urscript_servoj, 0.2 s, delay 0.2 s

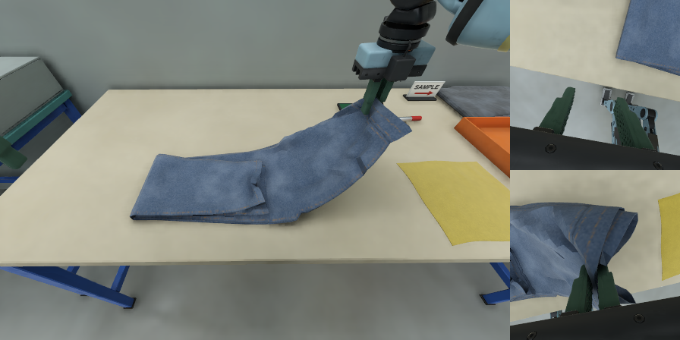R joints -36 147 74 74 107 -96 38, 598 -254 225, 0 -6 -100, 0 -100 6, 9. L joints -26 107 85 119 109 -106 48, 400 365 264, 9 0 -100, 0 -100 0, 50. Torso joints 378. Base. Head 0 48. Camera 204 0 458, 67 0 -74, 0 -100 0
servoj([-0.6368, 2.5618, 1.2961, 1.2925, 1.8696, -1.6740, 0.6705]) # right
rq_move(235) # right
servoj([-0.4518, 1.8626, 1.4802, 2.0730, 1.9044, -1.8537, 0.8378]) # left
rq_move(138) # left
set_torso([0.378])
set_base([0.000, 0.000, 0.0000])
set_head([-0.0005, 0.8379])

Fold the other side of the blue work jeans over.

servoj([-0.6349, 2.5646, 1.2959, 1.2919, 1.8688, -1.6763, 0.6724]) # right
rq_move(243) # right
servoj([-0.4523, 1.8597, 1.4800, 2.0730, 1.9035, -1.8537, 0.8350]) # left
set_base([0.000, 0.016, -0.0001])
set_head([0.0011, 0.8377])
